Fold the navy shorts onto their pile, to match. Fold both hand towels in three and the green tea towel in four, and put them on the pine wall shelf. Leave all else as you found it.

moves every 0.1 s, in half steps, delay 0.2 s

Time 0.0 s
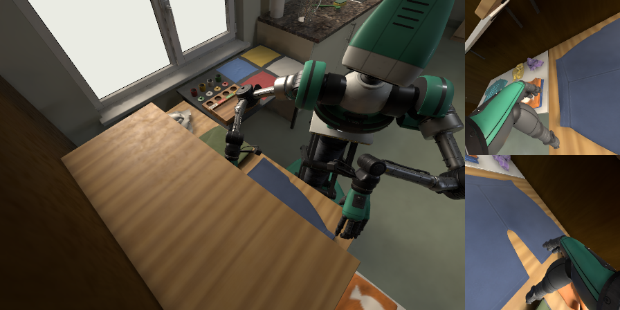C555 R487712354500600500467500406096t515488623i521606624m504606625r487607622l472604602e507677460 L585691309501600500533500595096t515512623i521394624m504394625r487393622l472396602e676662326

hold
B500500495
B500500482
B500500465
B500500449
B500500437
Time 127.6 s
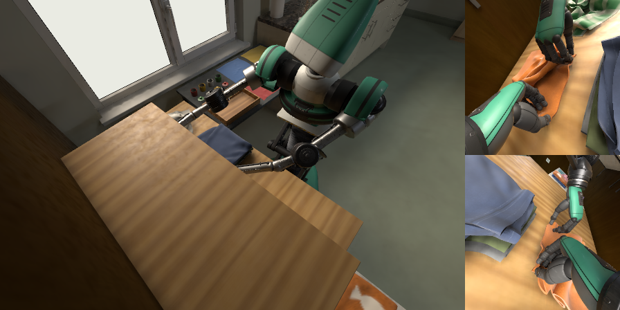C555 R424736385500600500570500429005t515536625i521554626m504557626r487560621l472558609e470671447 L454737356499600500599501513014t514468625i521439625m504440625r488444622l473443609e560675367

R503506497t500503499i500494499m500494500r500496500l500495500 L498508499t500494500i500505500m500504501r500505500l500505500
Ri500494498m500494499r500495500l500495500 Lt500494500i500506500m500504501r500505500l500505500
Rm500494499r500495500l500495500 Lt500493500i500506500m500505500r500505500
Rt501514496i499494498m500497498r500492500 L501508498501500498500t500492499i500506499m500506499
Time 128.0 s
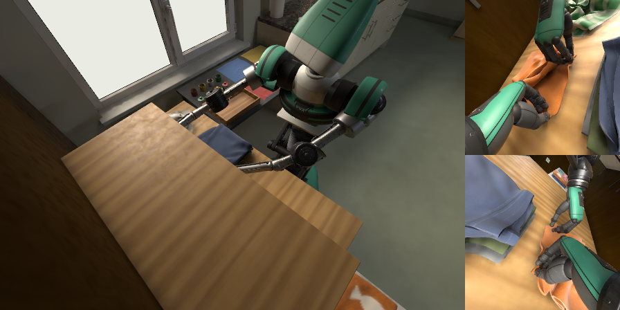C555 R425736384500600500570500429004t515533626i521551626m504552626r487556621l472552609e470671448 L453737356499600500599501513004t515463625i521445626m504444626r488450622l472449609e560674368

Rt503532488i498486494m501493496r500492500 Lt500492499i500507498m500506499
Rt506546476i497477489m501489493 Lt500492499m500506500
Rt507549471i497475486m501487492 Lt500497499m500506500
Ri496474486r502493496 Lt502481492i499508497m500505497
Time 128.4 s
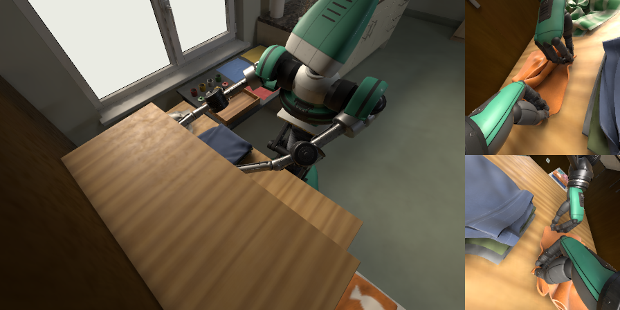C555 R425736384500600499570500429001t515535626i522550626m504552626r487549622l472549609e470671448 L453737356500600500599501513000t515459626i521450625m504449626r488453622l472451609e559674368

Lt504462482i498518492m501511494
Lt507451471i497525487m502514491
Rm499486493 Li497526486
Rt506548472r501497499 L501506498t509460474
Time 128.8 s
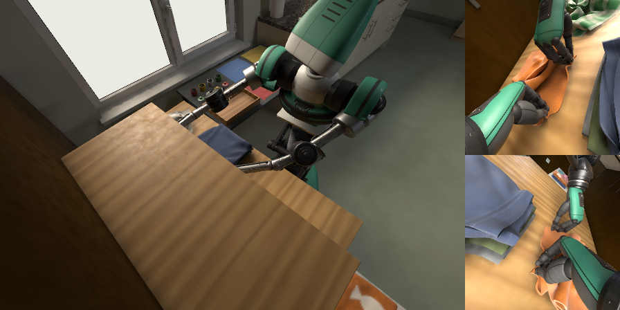C555 R425736384500600500570500429001t516536625i521551626m506552625r488546620l472548609e470671447 L453737356500600500599500513000t512450623i521451625m503451625r488453622l472451609e559674368

R499502502t507548471 L503500499m503513493
R501498503500502500500t507549471i496473485m503485492 L503494499t509462475
R501490503501504498500i496472485 L503486499e506496483
R500480504503506499500 L503474503e508490478
